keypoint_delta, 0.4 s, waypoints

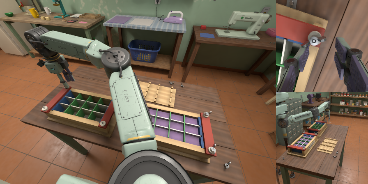R -403 424 469, 0 100 1, -5 -1 100, 44. Base. Camera 548, 0 74 68, 100 0 0

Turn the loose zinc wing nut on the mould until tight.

R456500502514499496489500501 B500500500
